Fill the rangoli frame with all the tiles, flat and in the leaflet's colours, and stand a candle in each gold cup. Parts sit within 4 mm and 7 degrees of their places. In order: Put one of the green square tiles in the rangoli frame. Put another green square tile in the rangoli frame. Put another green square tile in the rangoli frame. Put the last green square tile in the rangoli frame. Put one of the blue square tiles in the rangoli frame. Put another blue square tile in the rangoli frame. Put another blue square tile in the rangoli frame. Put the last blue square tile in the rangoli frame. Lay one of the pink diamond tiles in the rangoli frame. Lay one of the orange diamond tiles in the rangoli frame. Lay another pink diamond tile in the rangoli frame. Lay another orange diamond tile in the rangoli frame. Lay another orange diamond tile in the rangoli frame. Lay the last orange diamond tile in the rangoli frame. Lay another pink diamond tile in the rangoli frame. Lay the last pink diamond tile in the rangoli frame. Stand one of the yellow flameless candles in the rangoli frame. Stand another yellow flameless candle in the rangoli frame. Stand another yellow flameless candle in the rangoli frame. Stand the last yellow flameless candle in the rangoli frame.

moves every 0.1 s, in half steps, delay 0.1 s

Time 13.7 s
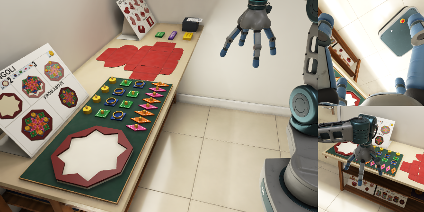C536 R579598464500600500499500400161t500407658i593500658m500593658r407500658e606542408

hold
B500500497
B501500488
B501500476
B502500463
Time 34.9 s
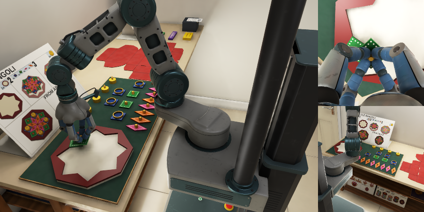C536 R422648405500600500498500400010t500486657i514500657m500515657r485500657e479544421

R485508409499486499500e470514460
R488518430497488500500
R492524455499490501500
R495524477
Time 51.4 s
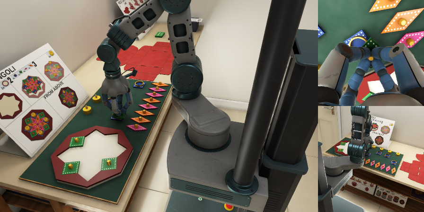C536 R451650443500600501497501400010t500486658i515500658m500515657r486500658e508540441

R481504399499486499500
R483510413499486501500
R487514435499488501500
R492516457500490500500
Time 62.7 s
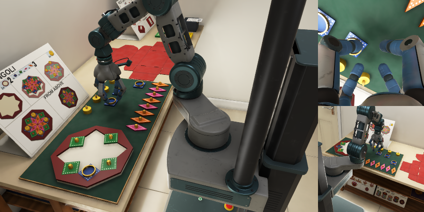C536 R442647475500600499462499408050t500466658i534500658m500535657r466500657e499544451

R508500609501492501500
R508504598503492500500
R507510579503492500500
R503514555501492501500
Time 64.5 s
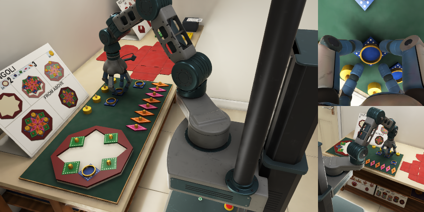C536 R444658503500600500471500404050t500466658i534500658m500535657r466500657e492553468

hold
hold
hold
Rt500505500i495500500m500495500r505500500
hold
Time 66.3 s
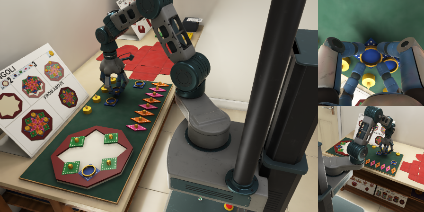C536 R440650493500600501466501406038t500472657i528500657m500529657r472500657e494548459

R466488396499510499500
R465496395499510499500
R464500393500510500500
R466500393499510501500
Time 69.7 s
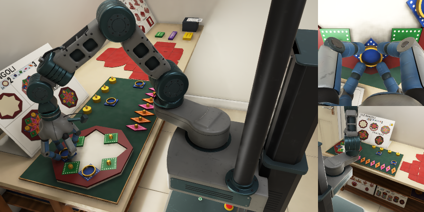C536 R410656400500600500437500423039t500471657i529500658m500529658r471500657e467551418

R500498500t500496500i504500500m500504500r496500500
R500490503t500496500i504500500m500505500r496500500
R503478509500498500500i504500500
R508464523500494500500r498500500
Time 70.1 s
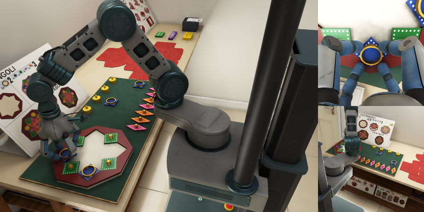C536 R410654400500600500437500422048t500467657i533500658m500534658r467500658e468550419

R515460541500492500500t500499500
R523468567500490500500
R528480587500488500500
R532492600500486500500
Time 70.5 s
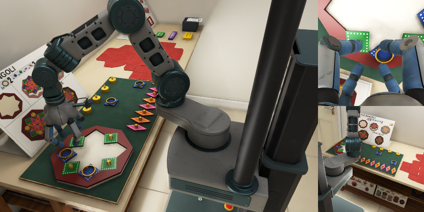C536 R415647413500600500443500418050t500466657i535500658m500535658r466500658e476546427

R535498605500486500500
R536500607501488499500
R538500608501488499500
R536500607500488500500
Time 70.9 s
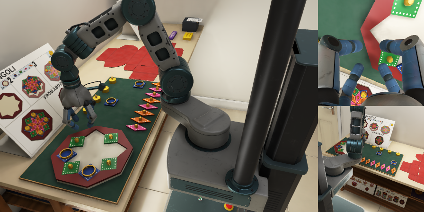C536 R422647436500600500451500413050t500466657i535500658m500535658r466500658e484545437

R535498608500488500500
R535498608501488499500
R536500607501488499500
R536500607500488500500
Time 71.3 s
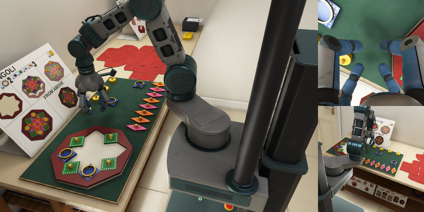C536 R428647456500600500458500409050t500466657i535500658m500535658r466500658e489545444

R535500605500488500500
R531506592500488500500
R526512575500488500500
R517514553503490500500
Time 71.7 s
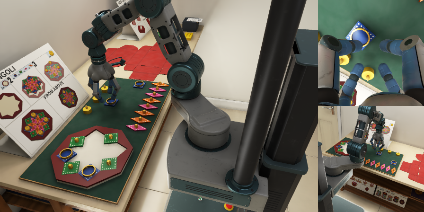C536 R435648476500600499467499406050t500466657i535500658m500535658r466500658e493546453

R511512531503494500500
R504508513
hold
R501500501500500500500
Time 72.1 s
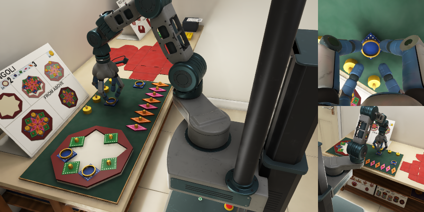C536 R437650482500600500471500404050t500466657i535500658m500535658r466500658e493547456

R500500500
hold
R500506500
R500518500
R500528500
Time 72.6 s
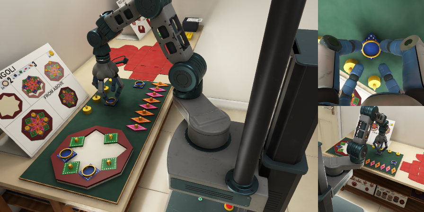C536 R437651482500600500471500404050t500466657i535500658m500535658r466500658e492548457

R499532499
R499530499e493512510
R501524499
R501514501
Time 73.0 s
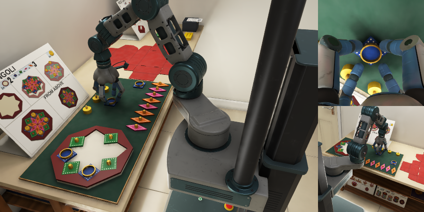C536 R437657482501600500471500404050t500466657i535500658m500535658r466500658e490550458

hold
hold
hold
Rt500505500i494500500m500494500r505500500
hold
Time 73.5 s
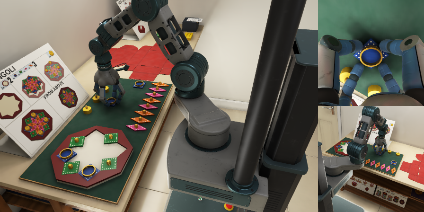C536 R437659482500600500471500404048t500467657i534500658m500534658r467500658e490550459

Rt500505500i494500500r505500500
Rt500505500i494500500m500494500r505500500
Rt500501500i497500499m500497499r502500499
Rt500503498i492500497m500492497r507500497
Rt500507496i487500494m500487494r512500494
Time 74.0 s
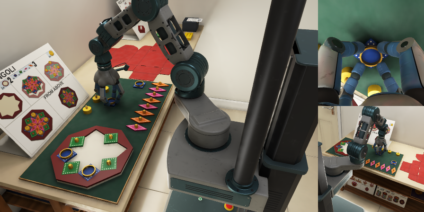C536 R437658482500600500471500404040t500471658i529500658m500529658r471500658e490550459

Rt500509496i485500493m500485493r515500494
R500494494i486500494m500486494r514500495
R497484486500504500500
R495472469500508500500
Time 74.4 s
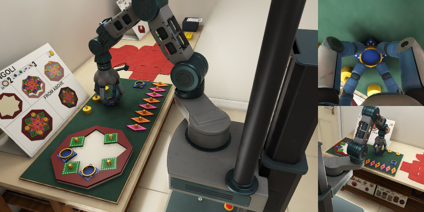C536 R437657481500600500470500405038t500471657i528500657m500528657r471500657e490549458

R494462448500512500500
R491466425500516500500
R489478408500518500500
R486490399500518500500
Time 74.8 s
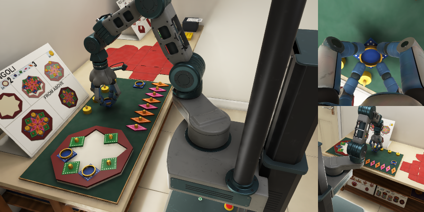C536 R436651469500600500461500408038t500471657i528500657m500528657r471500657e493546452

R488496395499516499500
R486500394499516499500
R486500394500516500500
R488500398500516500500
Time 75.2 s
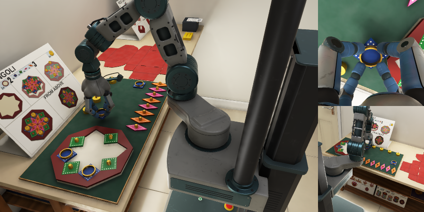C536 R433650444500600501448500414038t500471657i528500657m500528657r471500657e492543441

R489500402499518499500
R490504418499516499500
R491510436500514500500
R495514457499510501500
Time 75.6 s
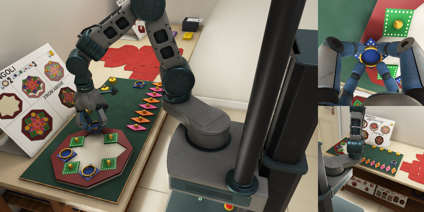C536 R431651427500600501439501421038t500471657i528500657m500528657r471500657e488543434

R499518479497506500500
R499514493
hold
hold
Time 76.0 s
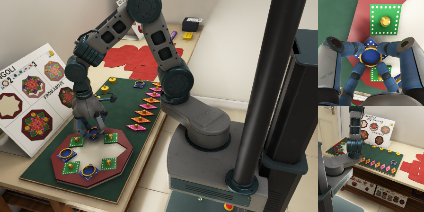C536 R430654424500600500437500423038t500471657i528500657m500528657r471500657e486544433

hold
R500504500
R500510500
R500510503
R500508506
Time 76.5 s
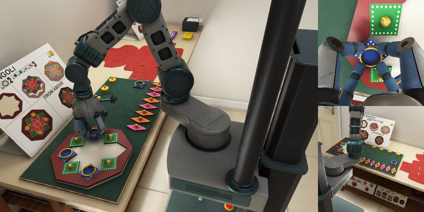C536 R430655424500600500437500423038t500471657i528500657m500528657r471500657e485544433

R501504504500502500500
hold
hold
Rt500506498i489500496m500490496r510500496
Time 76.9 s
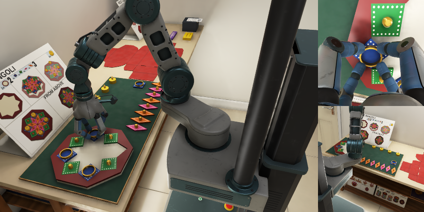C536 R430656424500600500436500423038t500471657i528500657m500528657r471500657e485544433

R500502500t500502500i496500499m500497499r504500499
Rt500499500i501500500m500501500r499500500
R499498501t500497500i503500500m500503500r497500500
R500488503t500496500i504500500m500504500r496500500
R503478509500498500500t500497500
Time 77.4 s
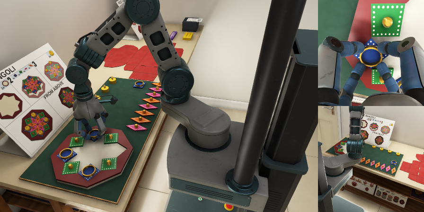C536 R430656424500600500436500423042t500470657i530500658m500530658r470500658e485544433

R511466523500494500500i503500500m500503500r497500500
R518460541500492500500t500499500
R527468566500490500500
R534480587500490500500
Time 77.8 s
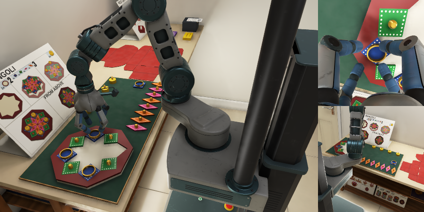C536 R433649431500600500440500420049t500467657i534500658m500534658r466500658e493542437

R541492600501490499500
R543498605501488499500
R543500608500488500500
R545500610500488500500
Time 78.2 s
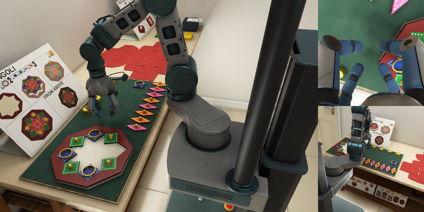C536 R440647449500600500445500416049t500466657i534500658m500534658r466500658e500541443

R543500608500488500500
R543500608501490499500
R543500608503490500500e523510541
R545500607501488501500
